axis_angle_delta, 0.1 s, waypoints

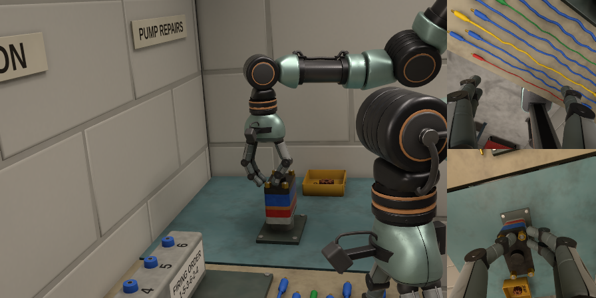R 520 -405 144, 0 0 -100, 82 -58 0, 16, tips 0 -17 145, 12 16 146, -12 16 146. L 545 237 163, 0 0 -100, 0 -100 0, 126, tips 0 75 145, 12 -74 147, -12 -74 147. Base. Camera 789 687 521, -15 -95 -26, -98 18 -8

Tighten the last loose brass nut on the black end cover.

right position: 0.0 0.0 0.0; rotation: 0.00 0.00 1.00 16.6; gripper: 1.6; thumb: 0.0 -0.1 0.0; index: 0.0 0.0 0.0; middle: 0.0 0.0 0.0
left position: 0.0 0.1 0.0; rotation: -0.58 -0.82 -0.02 0.1
base: -0.1 0.0 0.0
